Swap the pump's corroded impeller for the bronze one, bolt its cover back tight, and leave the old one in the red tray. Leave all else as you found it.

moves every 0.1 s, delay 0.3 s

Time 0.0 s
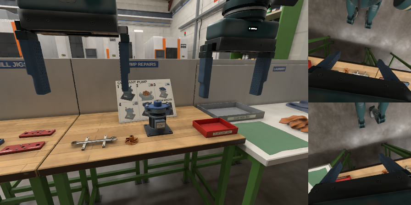C516 R538514316500600501402500480110e594488274 L474509303500600501402500480110e425478249 E489517

hold
R500498500 L500498500
R500494500e500494500 L500494500e500494500
R500489500e500488500 L500489500e500487500
R500483500e501482500 L500483500e499482500
R500478500e500479500 L500478500e500480500
R500473500e498477500 L500474500e502478501
R500474500e498478500 L500475500e502479501
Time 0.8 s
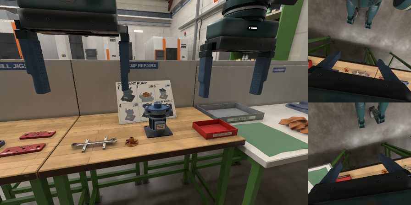C516 R538513316500600501402500480110e594489274 L474509303500600501402500480110e426479249 E489517

R500478500e499479500 L500477500e501479500
R500480500e500480500 L500479500e500479500
R500479500e500479500 L500479500e500479500
R500480500e501480500 L500481500e499479500
R500480500e501479500 L500480500e499479500
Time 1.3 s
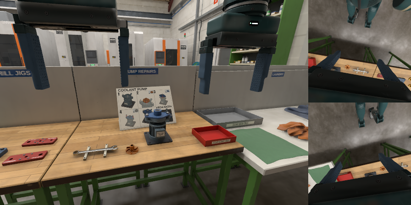C516 R538512316500600501402500480110e593489274 L474507303500600501402500480110e426479249 E489517

R500480500e500479500 L500479500e500479500
R500479500e500479500 L500479500e500479500
R500479500e500479500 L500479500e500479500
R500479500e500479500 L500480500e500479500
R500479500e500479500 L500479500e500479500
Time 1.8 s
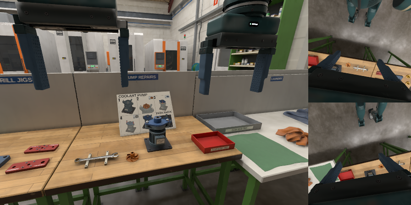C516 R538512316500600501402500480110e593489274 L474507303500600501402500480110e426479249 E489517

R500480500e500479500 L500479500e500479500
R500480500e500479500 L500479500e500479500
R500479500e500479500 L500480500e500479500
R500481500e501480500 L500482500e499479500
R500486500e503481500 L500486500e497479499
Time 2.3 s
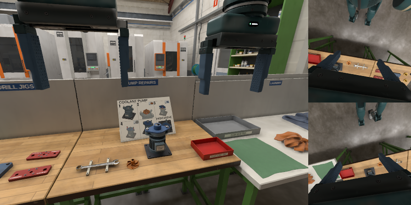C516 R538512316500600501402500480110e593488274 L474507303500600501402500480110e426478249 E489517

R500492500e502488500 L500491500e498487499
L500497500
hold
hold
hold
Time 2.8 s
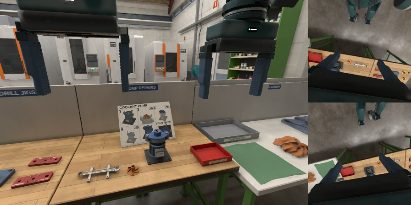C516 R538514316500600501402500480110e594488274 L474509303500600501402500480110e425478249 E489517

hold
B503498500
B509495501
B517491502
B525487502
B532483503
B538480504
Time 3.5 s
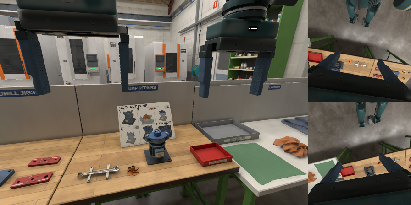C516 R538513316500600501402500480110e594488276 L474509303500600501402500480110e426478250 E489517

B544477504
B549474504
B554472505
B558470506
B560468506
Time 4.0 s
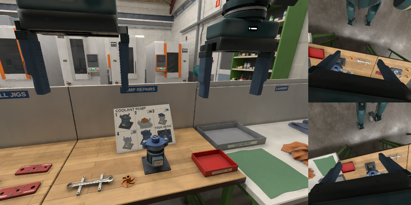C516 R538514316500600501402500480110e594488277 L474509303500600501402500480110e426478252 E489517

B562467506
B563467506
B563467506
B562468505
B560469505
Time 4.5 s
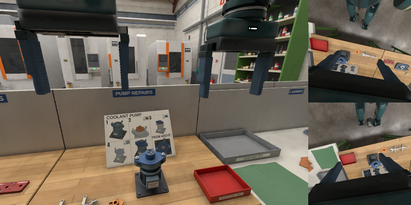C516 R538514316500600501402500480110e595488278 L474509303500600501402500480110e426478253 E489517

B557470505
B552472505
B548475505
B543478504
B537481503
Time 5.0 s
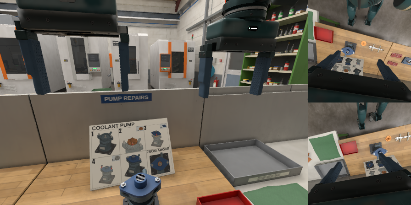C516 R538514316500600501402500480110e594488277 L474509303500600501402500480110e426478252 E489517

B530484503
B523487503
B515491502
B508496500
hold
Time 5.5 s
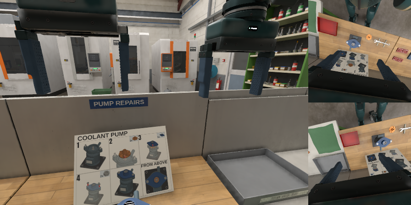C516 R538514316500600501402500480110e594488275 L474509303500600501402500480110e426478250 E489517

hold
hold
hold
hold
hold
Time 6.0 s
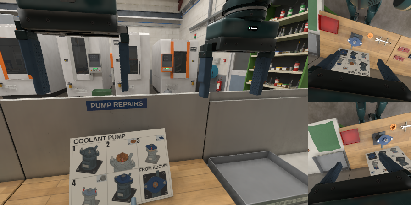C516 R538514316500600501402500480110e594488274 L474509303500600501402500480110e425478249 E489517

hold
E502503
E511521
E525551
E540580
E548595
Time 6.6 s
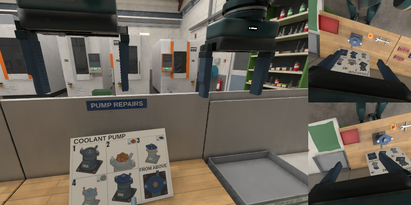C516 R538513316500600501402500480110e594488274 L474509303500600501402500480110e425478249 E489517

E545589
E531562
hold
hold
hold
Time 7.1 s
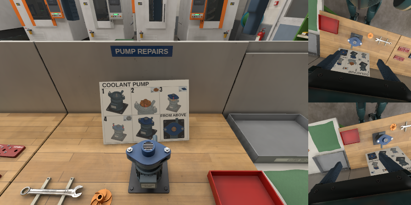C535 R553506311500600501400500496110e600480260 L487501309500600501400500496110e430470263 E498535

hold
hold
hold
R500507500500511500497e505505503 L499511502500504500495
R500515501500523500490e509509506 L499524504500509500484
R499524502500536500500e512512507 L498539507500515500500
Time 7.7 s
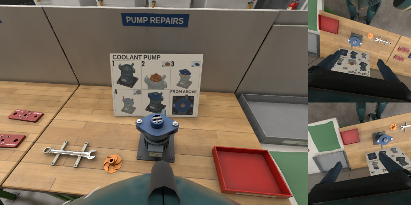C544 R559503308500600501400500505110e602477254 L493498311500600501400500504110e433467271 E503545

R499530502500546500493e512512504 L497548508500519500482
R499533502500551500500e512513504 L496553509500520500500
R499533501500552500493e511512504 L497553509500520500488
R499533501500552500500e511514506 L497552509500521500500
R499533502500552500494e510513506 L497552509500521500488
